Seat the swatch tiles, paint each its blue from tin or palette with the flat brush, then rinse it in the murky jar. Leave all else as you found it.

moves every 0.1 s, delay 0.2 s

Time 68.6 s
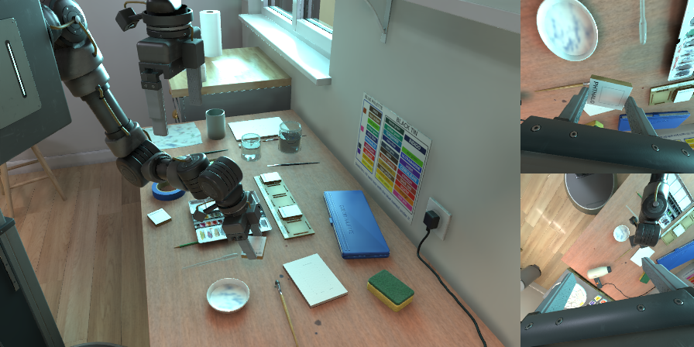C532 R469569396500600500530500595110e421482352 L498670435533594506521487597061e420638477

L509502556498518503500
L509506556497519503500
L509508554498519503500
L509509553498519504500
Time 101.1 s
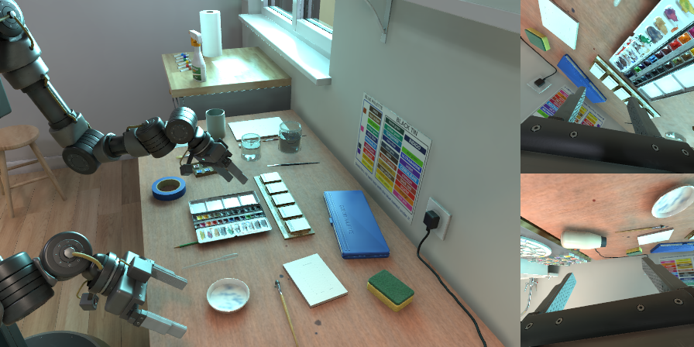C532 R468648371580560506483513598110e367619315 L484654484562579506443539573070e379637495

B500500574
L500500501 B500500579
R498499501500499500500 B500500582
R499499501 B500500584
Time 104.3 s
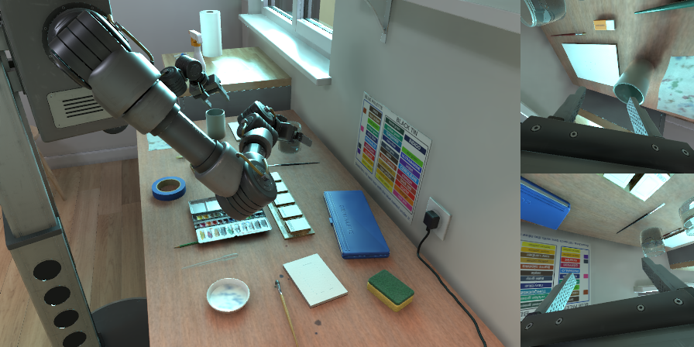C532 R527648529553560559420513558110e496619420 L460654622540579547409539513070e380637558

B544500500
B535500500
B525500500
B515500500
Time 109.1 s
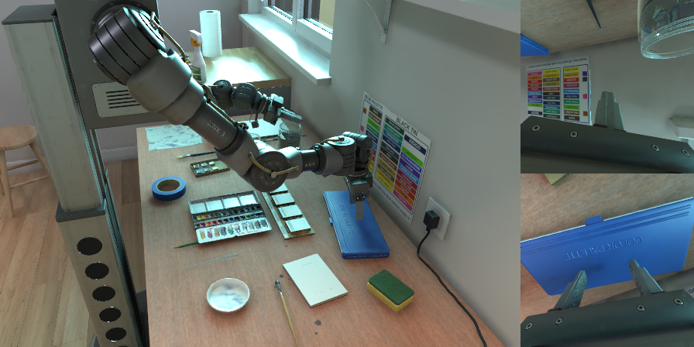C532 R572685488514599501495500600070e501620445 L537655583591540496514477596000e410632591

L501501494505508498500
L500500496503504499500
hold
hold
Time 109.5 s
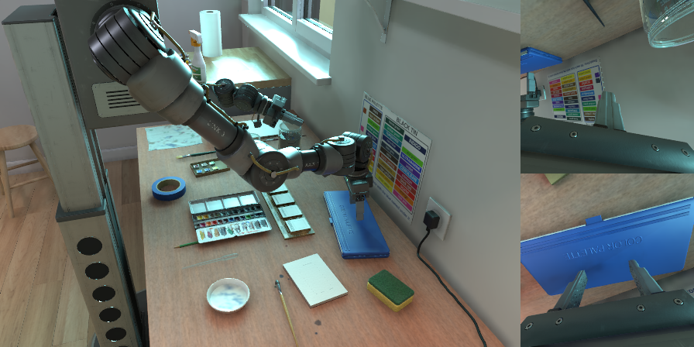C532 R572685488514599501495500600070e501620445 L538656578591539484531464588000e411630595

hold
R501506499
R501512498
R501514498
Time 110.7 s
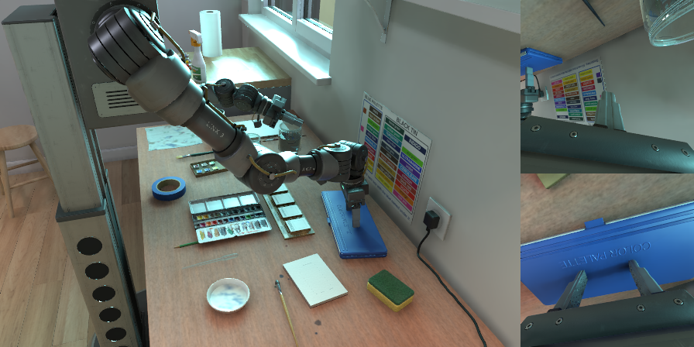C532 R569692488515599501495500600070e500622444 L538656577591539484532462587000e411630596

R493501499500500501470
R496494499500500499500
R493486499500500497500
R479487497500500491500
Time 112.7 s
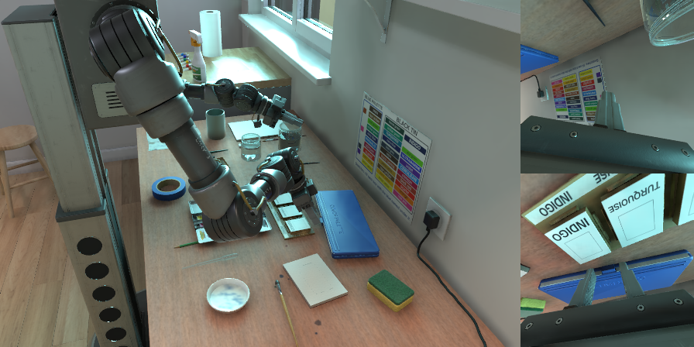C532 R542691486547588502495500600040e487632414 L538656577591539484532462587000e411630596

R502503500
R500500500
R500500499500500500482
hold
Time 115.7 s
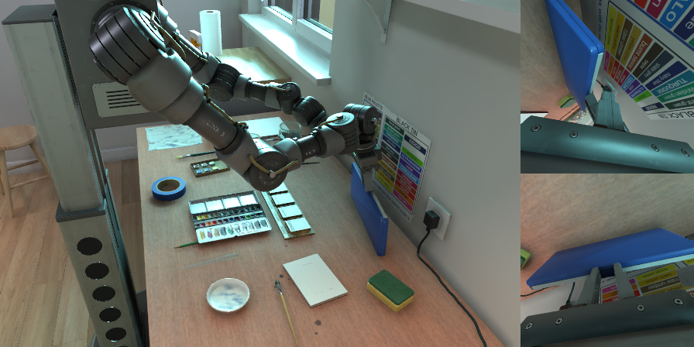C532 R578664488520598501494500600023e502619447 L577654509568547443561421508000e471615571

hold
R499499500 L500500501500500500500
L500500500
hold
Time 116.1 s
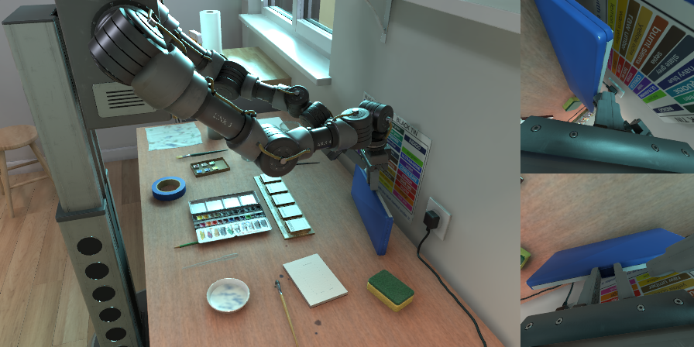C532 R581664489512599501494500600023e507613451 L579657504566548442561421503000e475612566

hold
L502506501
R499500500 L503512501
L503514500
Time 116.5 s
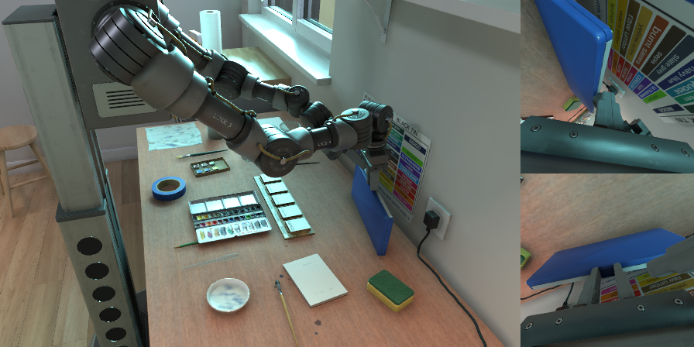C532 R581664489512599501494500600023e507613450 L579658504566548442561421503000e476612566

R500501500500500501500 L501512499
R500501500500500506500 L500512500
R499503500500500510500 L499513501
R499506500499500509500 L499516501
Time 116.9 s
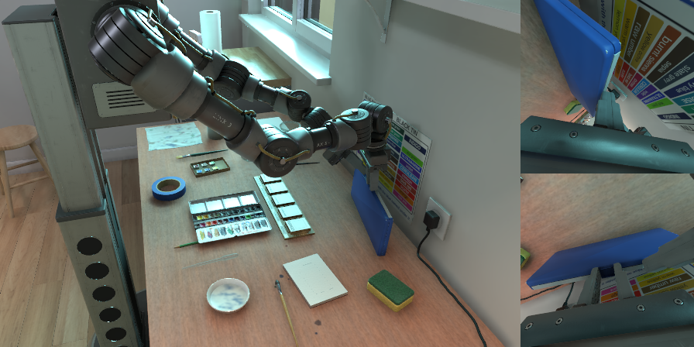C532 R581664489512599500494500600023e507613451 L580662504566548442561421503000e477611563

R500508500 L499519501
R503509501 L498519500
R507509501 L496519500
R511509501 L495518501
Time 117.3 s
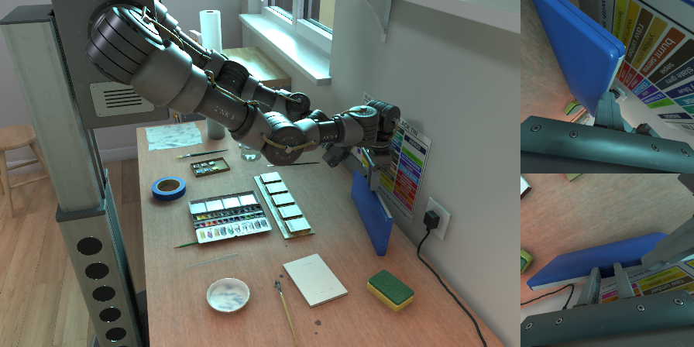C532 R581664489503600500494500600024e512607453 L580663504567545441558419504000e478611561

R514509501 L494518501
R515509501 L491518501
R513509501 L494518501
hold
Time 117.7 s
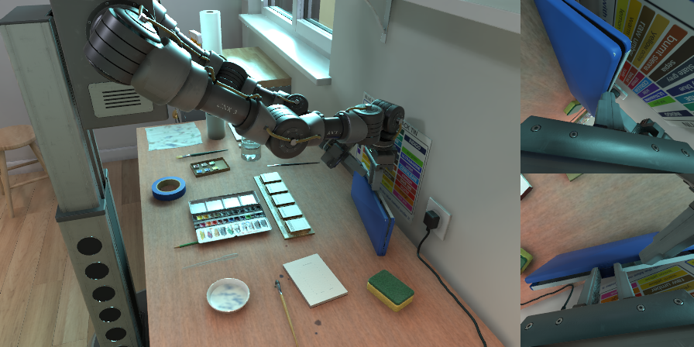C532 R583664489501600500494500600023e515602454 L579663504568545441557418504000e476612562

hold
hold
R503504501 L498512502
R503501500 L495506502
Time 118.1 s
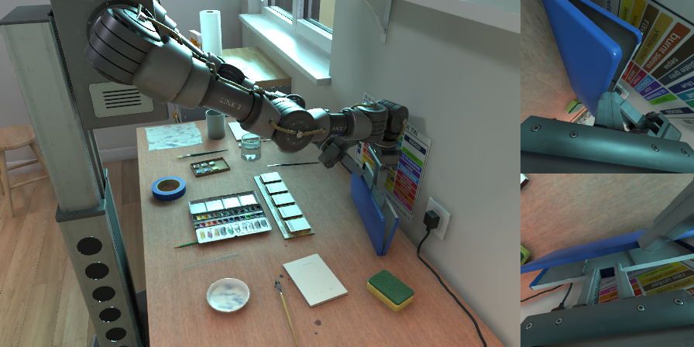C532 R585664489502600500494500600024e517599454 L577663504567545441558418504000e474614563

R503500500 L492503502
L488501501
R502500500 L485502501
L485500502
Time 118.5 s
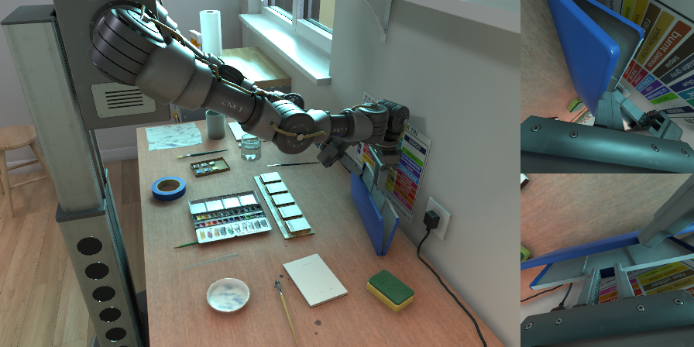C532 R586664489501600500494500600024e517600454 L575663504566546441559420503000e472616566

L490493507
L494485512
R500499500 L490486524
R499497500 L481493535
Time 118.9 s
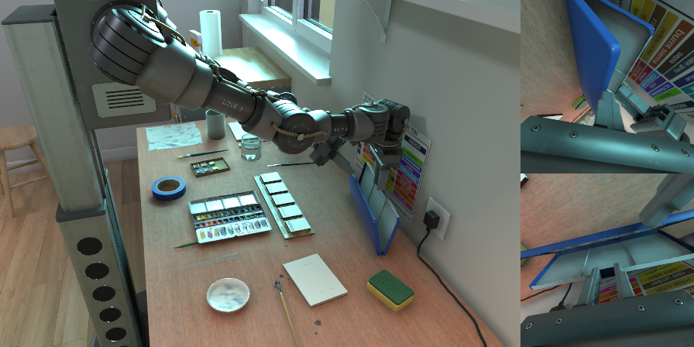C532 R586664489501600500494500600023e517600454 L570662505566548442561421503000e467619570

R498495501 L474503543
R498494501 L470510543
R498495501 L469515543
R500497500500500499508 L469516542
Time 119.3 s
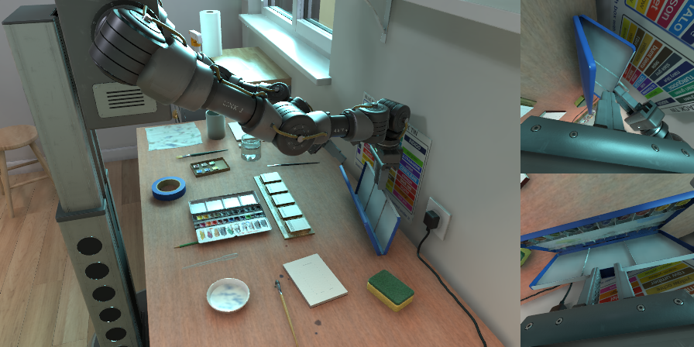C532 R586663489502600500494500600023e516601454 L563659518566548442561421503000e460619582

R505501500 L470516542
R510502500500500499500 L471514539
R512504501 L477512532
R512504501500500498500 L484509523
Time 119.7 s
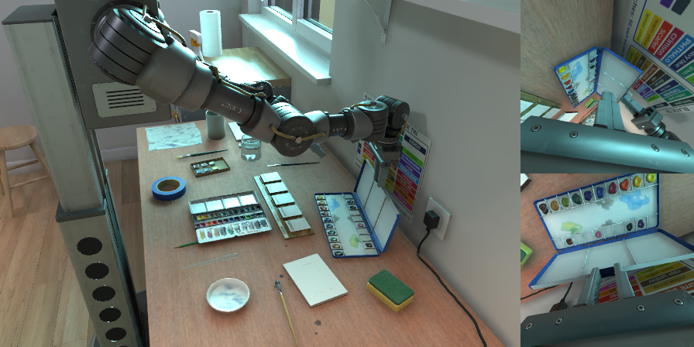C532 R586662489502600500494500600024e516601454 L551665535566548442561421503000e446621595

R508503500 L492505511
hold
hold
hold
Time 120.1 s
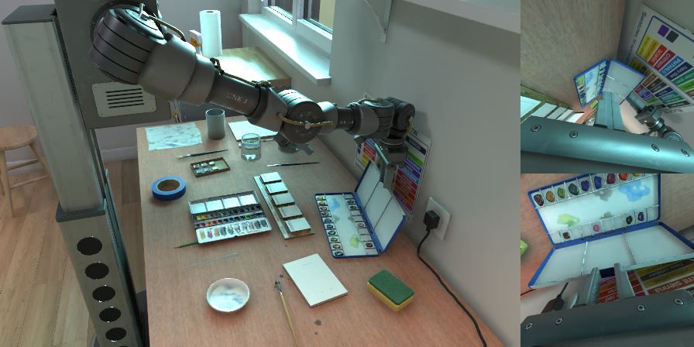C532 R590663490503600500494500600024e520594455 L543668545566548442561421503000e439620601

hold
R500501500500500500510 L501500501500497502540
R500499500 L502500503499493504500
R500489500 L502502505498488506500
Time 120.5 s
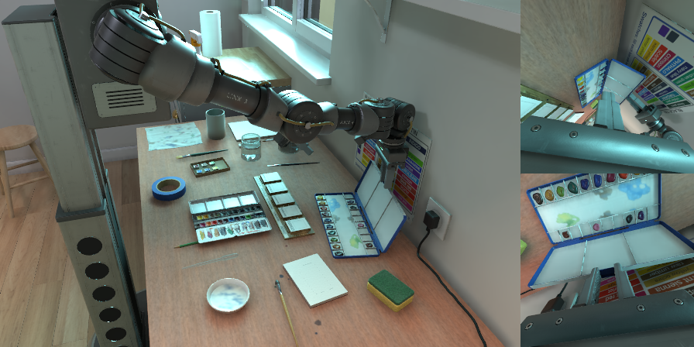C532 R590663489504600500494500600024e520594455 L543668545566548442561421503000e439620601

R498480501 L502503507498484507500
R488484502501498496500e483529492 L501504508498483508500
R476495502502495491500e468549488 L500504508498484508500
R465510501502493487500 L501505509498484508500
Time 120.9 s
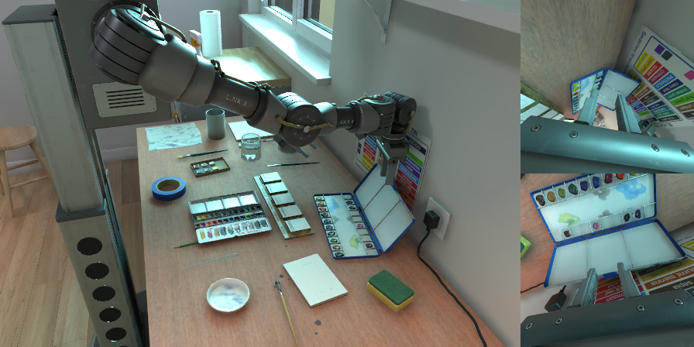C532 R590658490504600500494500600034e520596455 L544669548571553453566427516036e437622599

R459520503503492484500 L500506509498483508500
R454527505503491483500 L500507510498482509500
R454527505503490483500 L499506510498482509500
R460524505503491486500 L500506509498482509500
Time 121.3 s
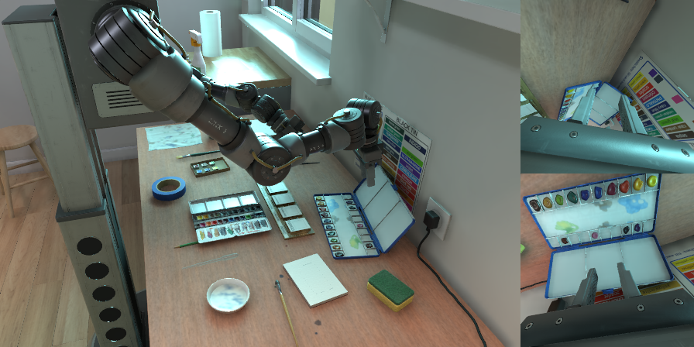C532 R578661491520598504485499599034e503618449 L545671551573559466568434532040e434625596

R469519504502493490500 L499507509498482510500
R482511503501496494500 L500506508498482510500
R493505501 L500506508499483511500
L500506507499483511500
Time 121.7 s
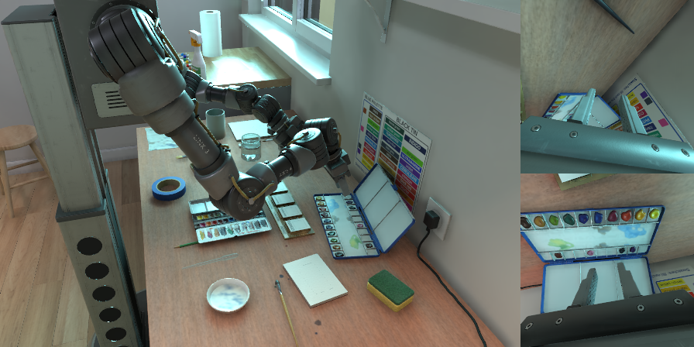C532 R561671493540591511473501596034e488632433 L544674555570570485565446553040e434628592

L499506507498483511500
L499506507497483511500
L499505508497484511500
L499506509497484512500
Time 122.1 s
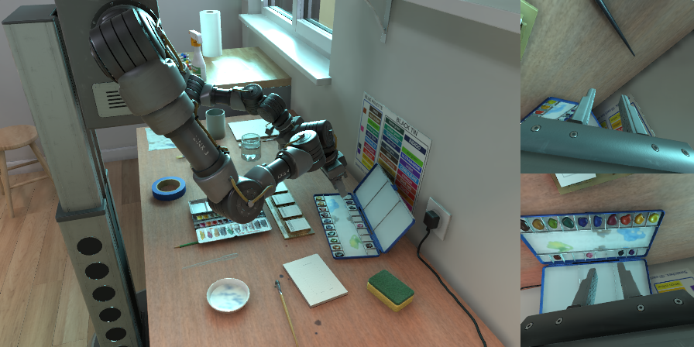C532 R560672493541591511472501596034e487632431 L544677558560580499557457570040e438630585

L499506509496484512500
L500506510496483511500
R500500500 L500507511495483511500
L499507511495484511500
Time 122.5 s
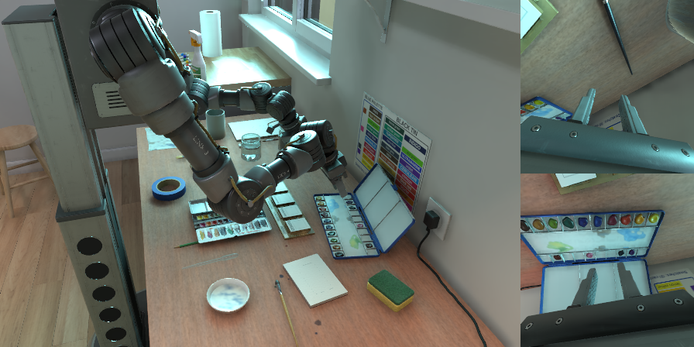C532 R560672493541591511472500596034e487632431 L544679562548588506547468582040e444631577

L498508511494484511500
L499507511495484510500
L499508511494484510500
L499508511494484511500
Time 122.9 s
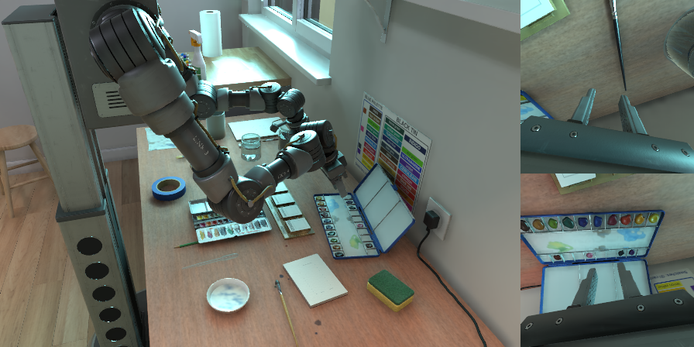C532 R560672493541591511472500596034e487632431 L543682567530595508528483594040e451630569

L498508512494484511500
L498508512495484511500
L497509513495484511500
L498509511495486509500
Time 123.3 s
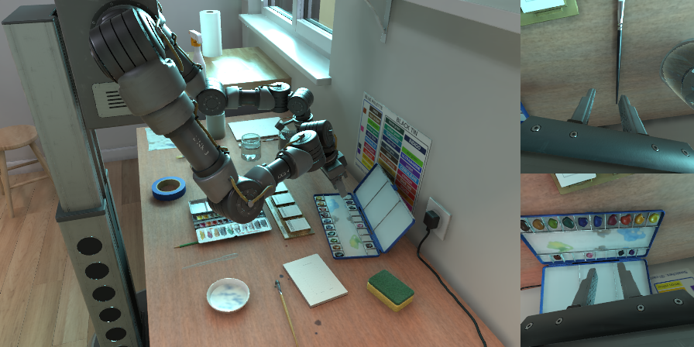C532 R560672493541591511472501596034e487632431 L543685571515599505510493599040e460626565

L498507509497490507500
L499504505498494504500
hold
L499500501
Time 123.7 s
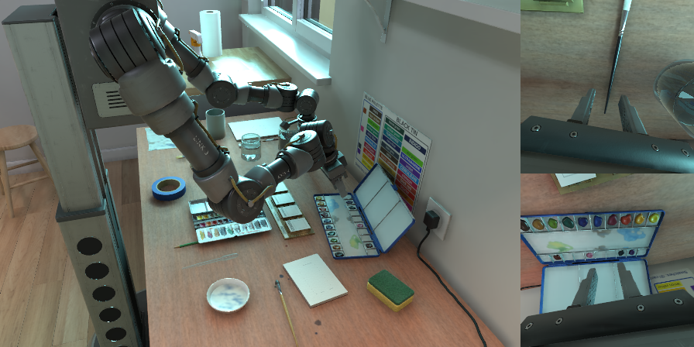C532 R560672493541591511472501596034e487632431 L542689575502600500491500600040e467620566

hold
hold
L500506500500499500484
L499512501500498500500
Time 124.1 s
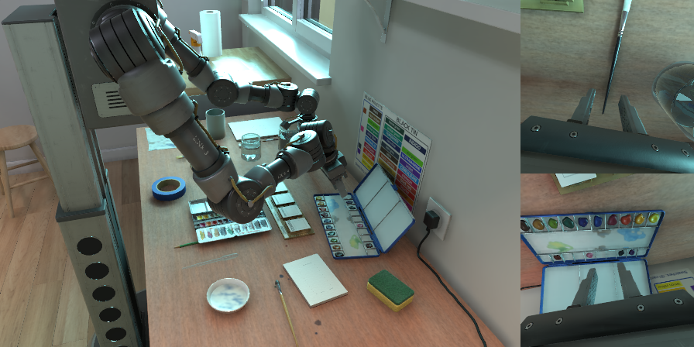C532 R560672493541591511472501596034e487632431 L542689576500600500489500599040e468619566

L499514502500498500500
L499513502500498500500
L500512501
L500510500
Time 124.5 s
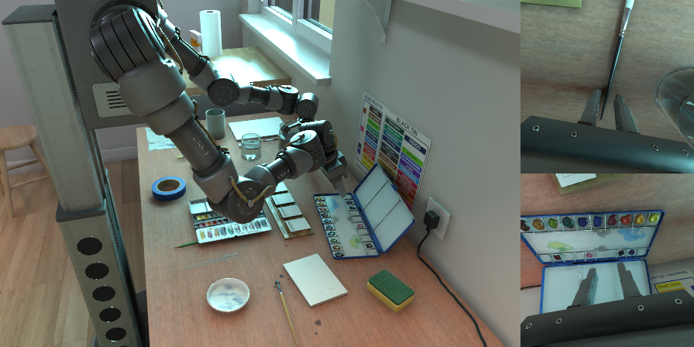C532 R560672493541591511472500596034e487632431 L542694576500600500487500599024e469618567

L500506500
hold
hold
L500500500500500500476
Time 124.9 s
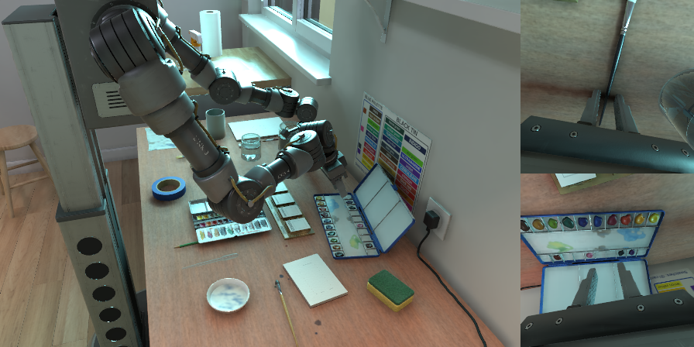C532 R560672493541591511472500596034e487632431 L542697577500600500486500599024e470617567

hold
hold
hold
hold
hold
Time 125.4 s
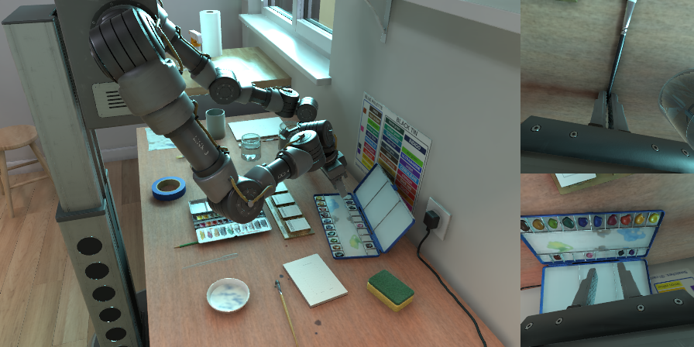C532 R560672493541591511472500596034e487632431 L542697577500600500486500599005e470617568

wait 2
R499500501502499498496 L500489499
R499499501503499497500 L500478497500501499500
R498499501503499496500 L499467487501503496500
R499498501503498495500 L497462474503506492500
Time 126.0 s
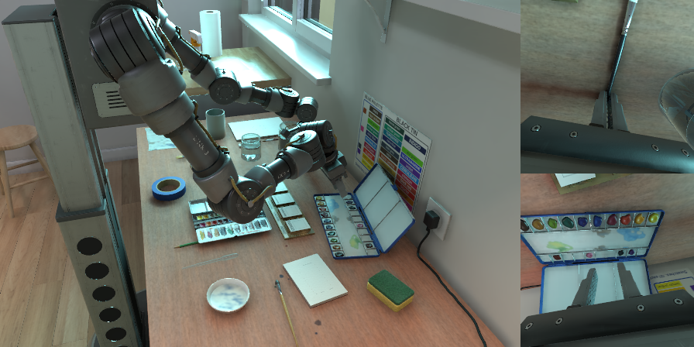C532 R560672493541590512472500596034e487632430 L542696576500600500486500599004e470618567

R499498501504497494500 L496464462504508488500
R498497501505497493500 L497469455504510486500
R497497502506497492500 L499474452504512485500
R497497502506496492500 L501476452504512485500
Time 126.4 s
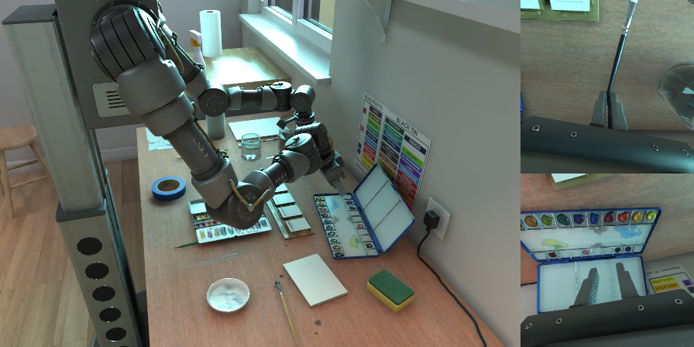C532 R560671494547586518469498595030e487633424 L541682567511599503493498600004e460627560

R497497502507496493500 L503479454503512485500
R497497503507495494500 L505481456502511485500
R497496503507495494500e500498481 L508483458502511484500
R497495502507494495500e499498482 L511484460501511483500
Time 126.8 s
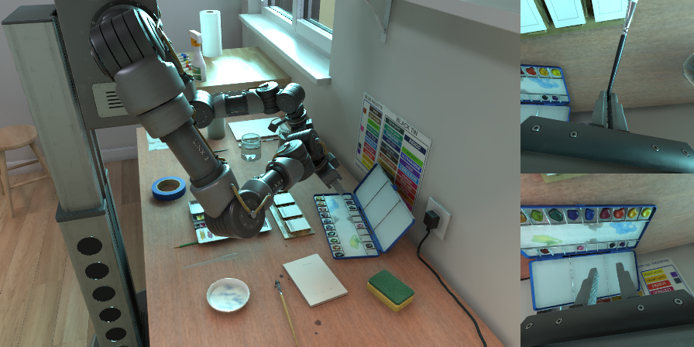C532 R559670495555579527464493593030e487632415 L541672548532595505508492599004e450633555

R497496502508494496500 L513487462499511484500
R497496502508493497500 L514488463498512484500
R496495502508493498500 L515489465497513485500
R496494501508493499500 L515490468497514486500
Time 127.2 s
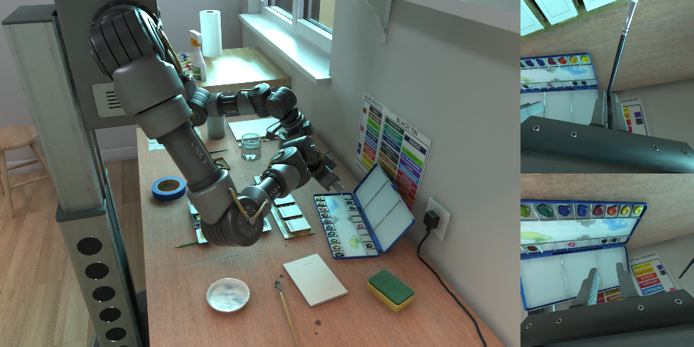C532 R557668496558572539456487589030e486631407 L545665532553585500521487597004e448633563

R496495501507493501500 L515490470496515488500e507494510
R497494502507492501500 L515490473494515489500e507495506
R497494502507492502500 L514490476493516491500
R496494501507492502500 L511490479493517493500
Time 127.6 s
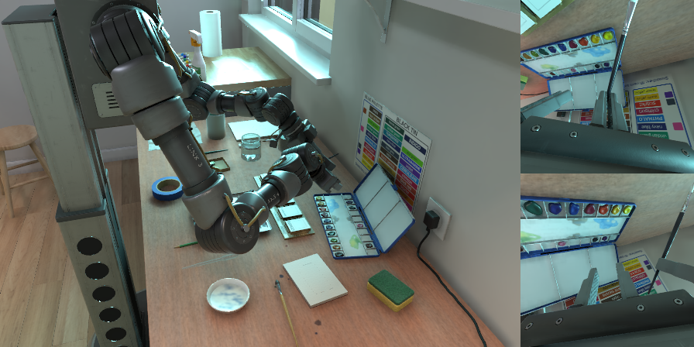C532 R556666496554566552447478582030e484631403 L551661518567573485536485592004e450630569

R496493501507492502500 L509489481492518496500
R495493502507492503500 L507490482492518497500
R496493501506492503500 L506490483491518498500
R496492501506492503500 L504490485491517500500
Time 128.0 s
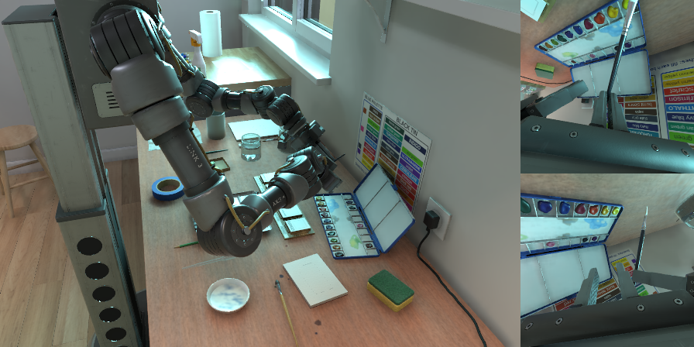C532 R554663497546561564439469573030e486630399 L555657509568563462556490582004e454628569

R496491501506492503500 L503489486491517501500
R496491501505492503500 L502489487491517501500
R497493500504493503500 L500490488491517501500
R497495500503494502500 L500491489491516502500
